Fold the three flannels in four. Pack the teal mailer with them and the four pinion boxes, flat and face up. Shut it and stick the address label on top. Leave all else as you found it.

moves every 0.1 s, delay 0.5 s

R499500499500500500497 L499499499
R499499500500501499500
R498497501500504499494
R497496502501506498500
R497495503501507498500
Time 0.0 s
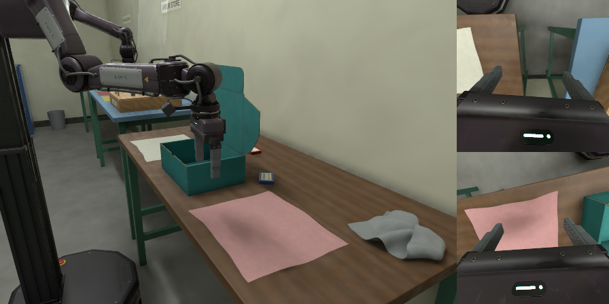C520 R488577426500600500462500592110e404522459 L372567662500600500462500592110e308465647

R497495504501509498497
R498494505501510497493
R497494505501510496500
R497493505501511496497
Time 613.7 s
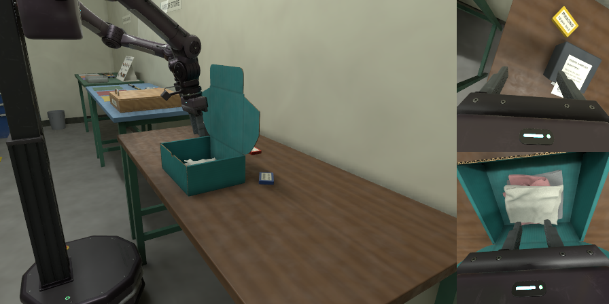C520 R476578505514599502452505587040e427465457 L452581660529594517570491429088e357495656

L497500501
hold
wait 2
L497499501
L496499502 B500500499
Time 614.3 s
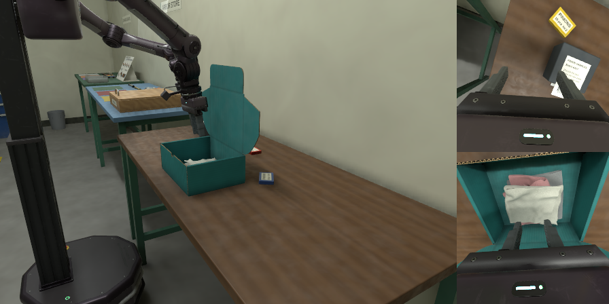C520 R476578505514599502452505587040e427465457 L453581660530594517568491427088e358494656

L495499503 B501500497
L494499503500499500500 B501499496
L493499504 B501499495
L493499505500499500500 B501499494
L491499507500498500500 B502499493
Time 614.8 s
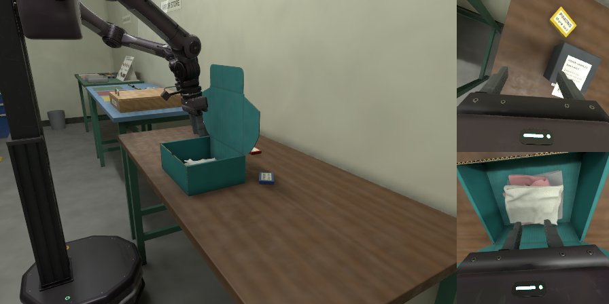C520 R476578505514599502452505587040e427465457 L452581661530594517568491427088e358494656

L489499508500498500500 B502499492
L488499509500498500500 B502498490
L487499510500498500500 B502498489
R499499500 L486499510500498500500 B502498488
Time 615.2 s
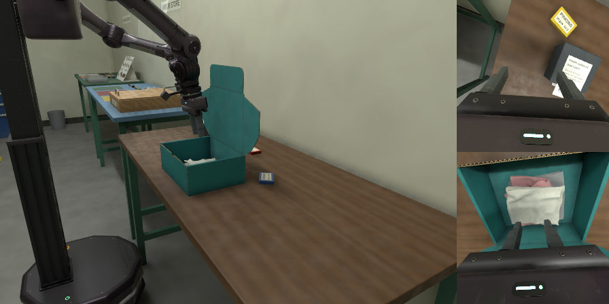C520 R476578503514599502453505588040e426465456 L452581661530594517568491427088e358494657

L485500511500497500500 B502498487
L484500512500497500500 B503498486
L483499513500497500500 B503498486
L482499514499497500500 B503498485
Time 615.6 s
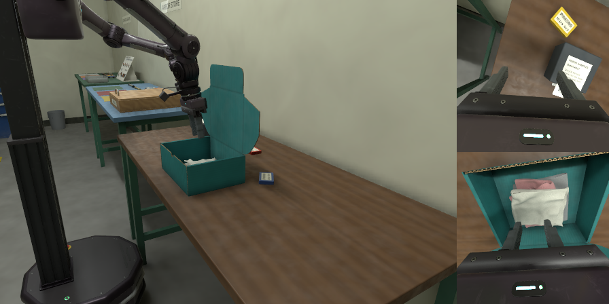C520 R476578500514599501455505589040e425465453 L452581661530594517568491427088e358494659

L481500515499497500500 B503497483
L480499515500496500500 B504497482
L479499515500496500500 B504497482
L478500516500496500500 B504497481
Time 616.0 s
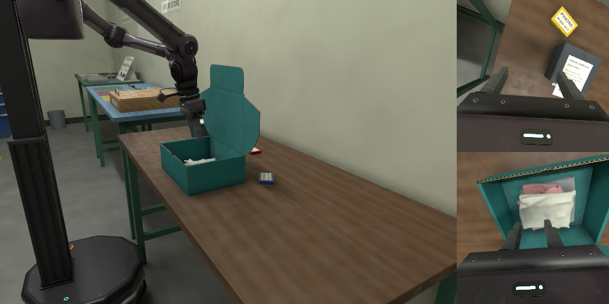C520 R475578493515599501458505591040e422465449 L452581661530594517568492427088e358494661

L477500518500496500500 B504497480
L477499518500496500500 B504497480
L476499519500496500500 B504497479
L476499519500496500500 B504496478
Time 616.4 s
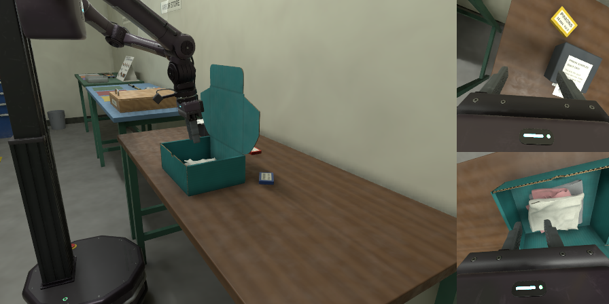C520 R474578486515599500463505593040e419465444 L452581661530594517568491428088e359494663

L475500519500495500500 B504496478
L475499519500495499500 B505496478
L474500520500496500500 B505497477
L474500521500496500500 B505497476
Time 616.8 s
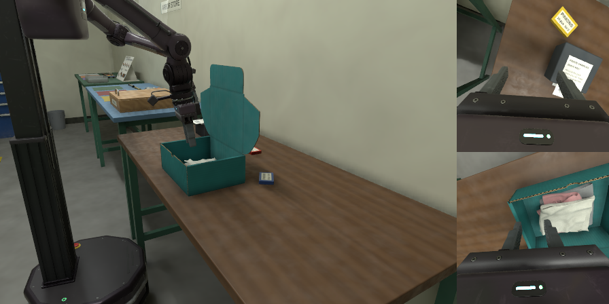C520 R472578477515599499469505595040e415465439 L452581661529594517569491428088e360492666

L474500521500495500500 B504496476
L472499521500495500500 B505496476
L473499520500495500500 B505496476
L473499520500495500500 B505496476
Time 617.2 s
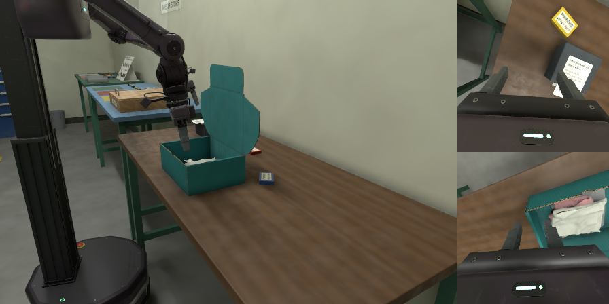C520 R469578467514599498475505597040e409465433 L452580661530594517569491428088e361489669

L473500521500495500500 B505496476
L473499521500495500500 B505496475
L473500521500495500500 B505496475
L473500520500495500500 B504496476
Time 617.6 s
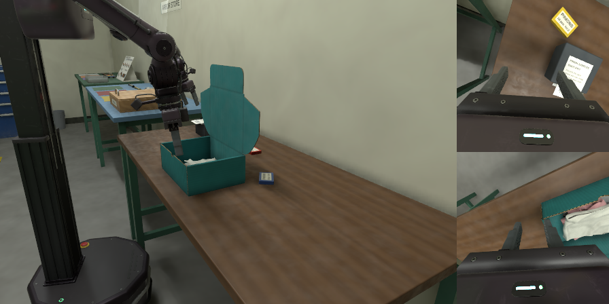C520 R465578456514599497483505598040e403465427 L452581661530594517568491428088e364485670

L473499520500495500500 B504496476
L473499521500496500500 B505496476
L473500520500496500500 B505497477
L475500520500495500500 B505497477
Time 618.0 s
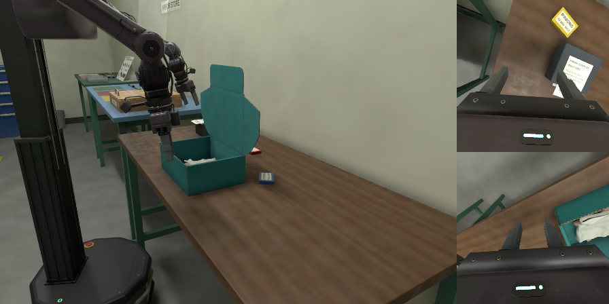C520 R462578447514599496489505599040e397465421 L452581661530594517569491428088e367479671

L475500519500495500500 B505496477
L475500519500496500500 B504496477
L475499518500496500500 B504497478
L476498518500496500500 B504497479
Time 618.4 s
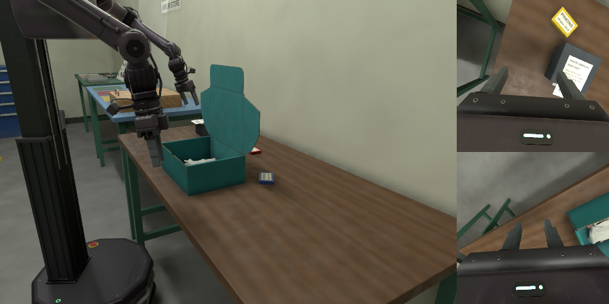C520 R455578436514599495498505600040e389465416 L452580661530594517568491428088e372471671

L477499518500496500500 B504496479
L478500517500496500500 B504496480
L478500516500496500500 B504497481
L479499516500496500500 B504498481
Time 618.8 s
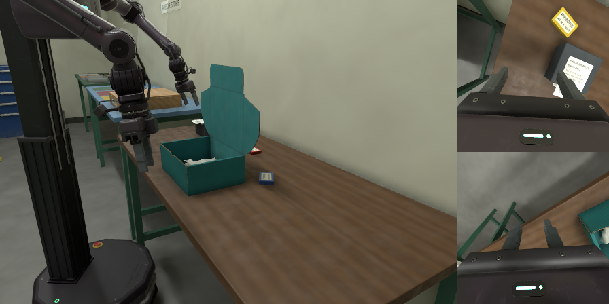C520 R450578427513599494505505600040e383465411 L452581661530594517568491428088e378464669

L480499516500496500500 B504497482
L481500515500497500500 B504497483
L482500513500497500500 B503498484
L483499512500497500500 B503498485
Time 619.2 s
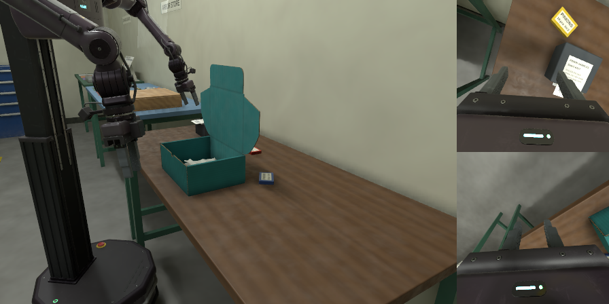C520 R444578419513599493511505599040e376465408 L452581661530594517568491428088e385457667

L483499513500497500500 B503497486
L484500512500497500500 B503498487
L486499510500498500500 B502498487
L488499510500498500500 B502498488
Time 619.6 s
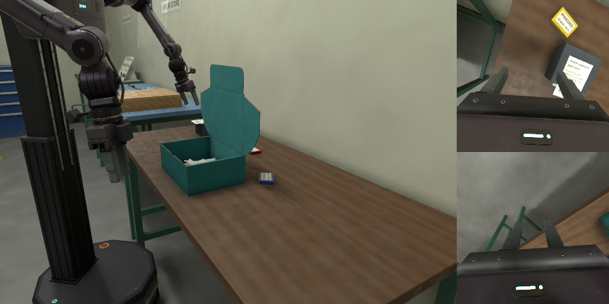C520 R438578412512599492517505598040e370465405 L452581661530594517569491428088e392451663

L489500508500498499500 B502498490
L489500508500498499500 B502499492
L491499507500498500500 B501499492
L492499506 B501499493
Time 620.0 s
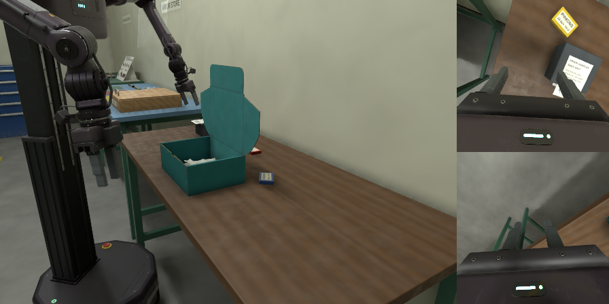C520 R434578407512599492521505598040e365465403 L452581661529594517569491428088e398448660

L493500504500499500500 B501499494
L494500504 B501499496
L496499503 B501500497
L497499502
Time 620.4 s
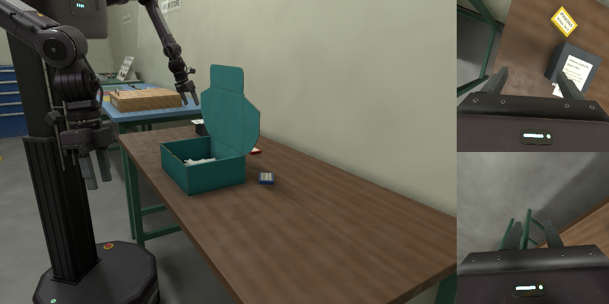C520 R430578404512599492524505597040e362465402 L452581661530594517569491428088e402445658

hold
hold
hold
hold
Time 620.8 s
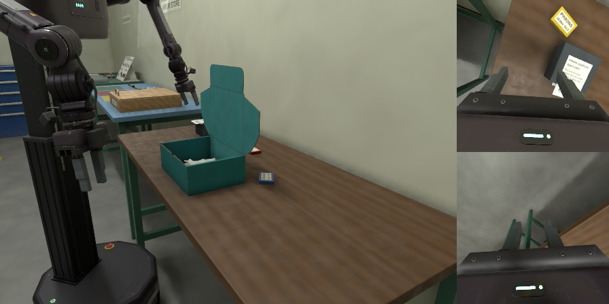C520 R428578402512599491526505596040e359465401 L452581661530594517569491428088e404444656

hold
R499500500
R499502500 L499499500
R499505500e501507500 Le499501499
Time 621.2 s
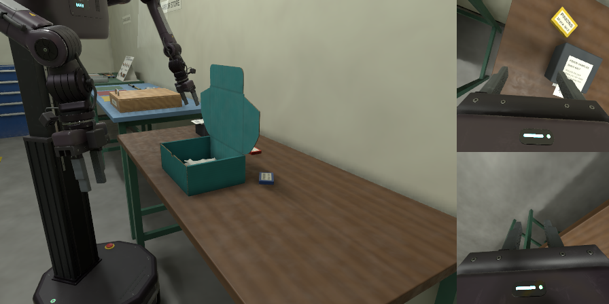C520 R428578402512599491526505596040e359465401 L452581661530594517568491428088e404444656

R499509500e500511500
R499511500e501513500 Le497501499
R499513499e502513500 Le496501498
R499516500e501517500 L499499500e496502498
R499517500e501519500 Le495501497
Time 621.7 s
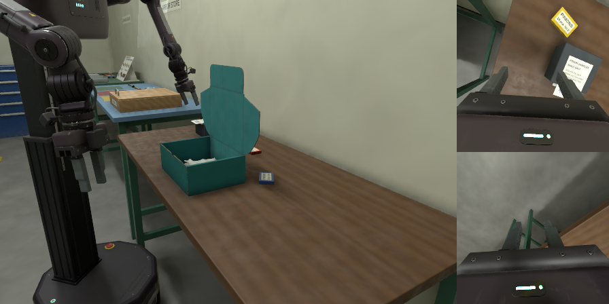C520 R428578402512599491526505596040e360465401 L452581661530594517568491428088e404444656

R498519500e501519500 Le495502496
R499519500e501521500 Le494503496
R499519500e501521500 Le494503496
R499520500e502521500 Le494503495
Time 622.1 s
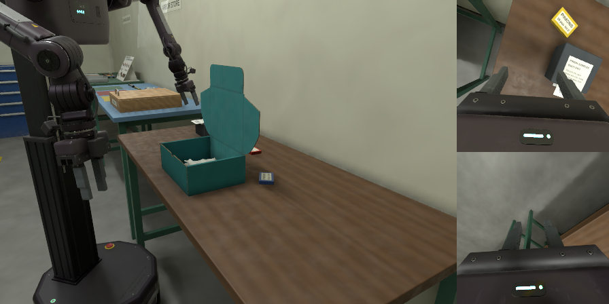C520 R428583402512599491526505596040e360470401 L452581662530594517568491428088e403445655

R499519500e501521500 Le494504494
R499518500e501519500 Le494504495
R499516500e501517500 L499499500e494504495
R500515500e502516500 Le495504495
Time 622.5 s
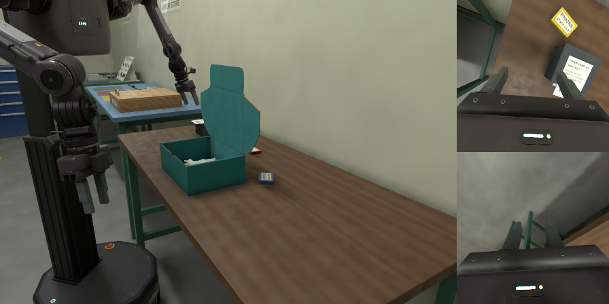C520 R428592402512599491526505596040e360479401 L452580661530594517568491428088e401445654

R499512500e501514500 Le496504496
R499509500e501511500 L499500500e497503497
R499507500e502508500 Le499503498
R499504500e501504500
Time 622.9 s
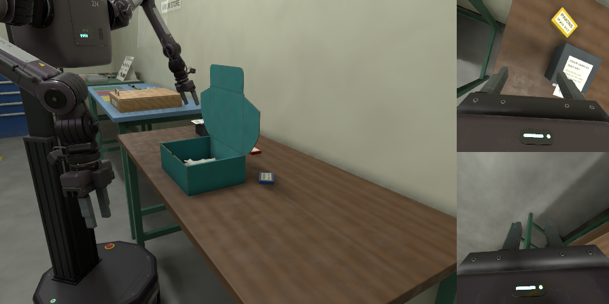C520 R428601402512599491526505596040e359488401 L452580661530594517568491428088e398447651

hold
hold
L506501501500503501500
L515502503501507502500
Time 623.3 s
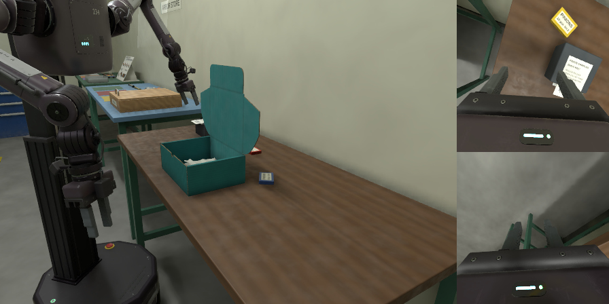C520 R428606402512599491526505596040e359494401 L452580661530594517568491428088e396448649

L521502504501510503500
L525502504501512504503
L528502505501513504500
R499500500 L528503506501514504500
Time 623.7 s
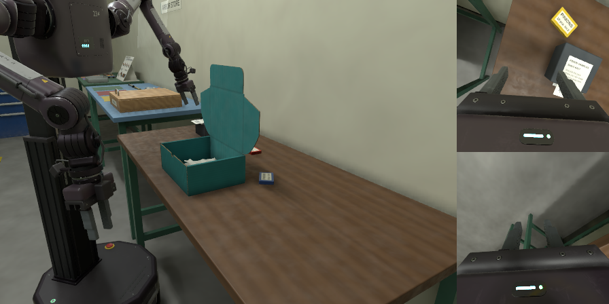C520 R428607402512599491526505596040e359495401 L452580661530594517568491428088e395448649

L526503505501513504500
L524504504501512504500
L523506503501510503500
L521508503500509502500
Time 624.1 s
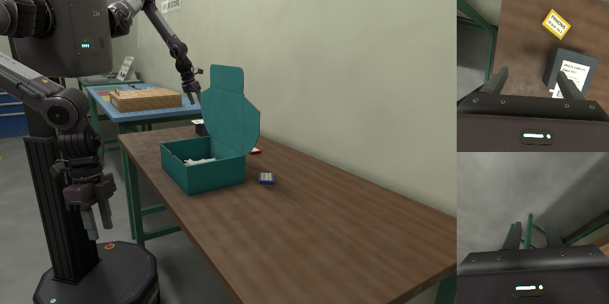C520 R428608402512599491526505596040e360495401 L461581663528595514558495418088e399452651

L520511503500509501500
L519513502500509501500
L518515502500508502500
L518516503500508502503
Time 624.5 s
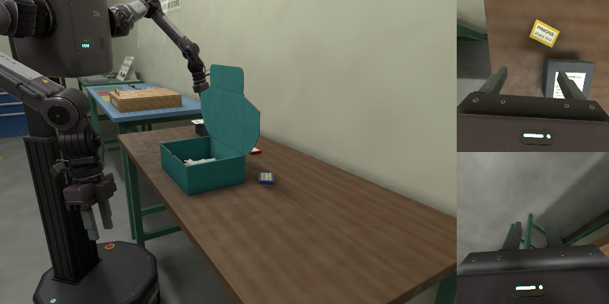C520 R428608402512599491526505596040e359495401 L473583665524597510540500408091e405461653

L515516502499507502500
L513514501499506501500
L510512501500505501500
L508509500501504501500
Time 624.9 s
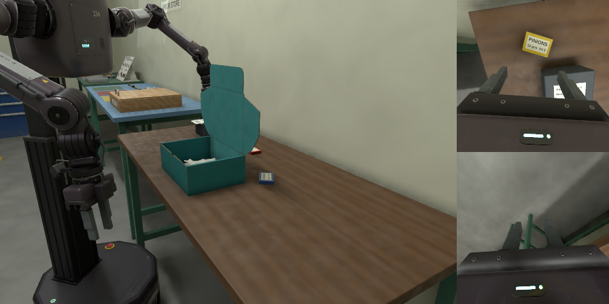C520 R428608402512599491526505596040e359495401 L483588666522597506526500404091e409474655

L504504499
L500500499
hold
hold
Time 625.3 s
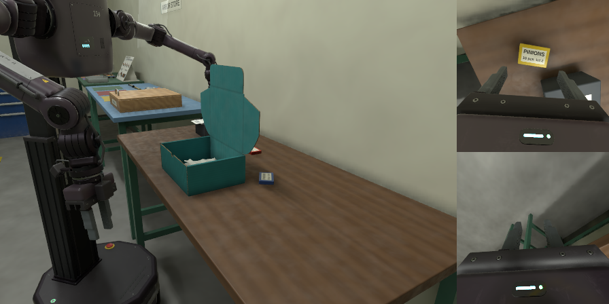C520 R428608402512599491526505596040e359495401 L491596667520598503516499401091e410495654

hold
hold
hold
L499499499
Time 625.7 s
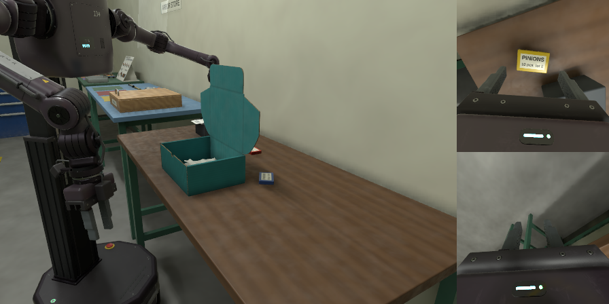C520 R428608402512599491526505596040e359495401 L493599667519598503512500401094e413502652

L499498498
hold
hold
hold
L501507500499501500500
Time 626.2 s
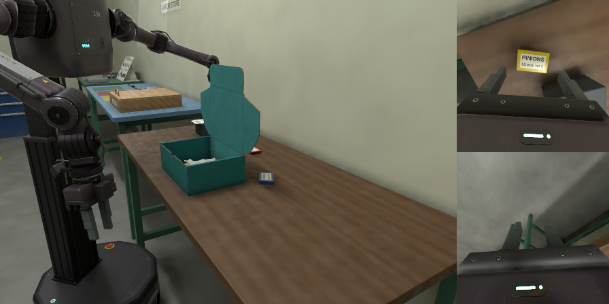C520 R428608402512599491526505596040e359495401 L493598667519598503512500401094e413501652

L504516501499501500497
L505521500500501500500
L505521500
L502518500501501499500
L500514500
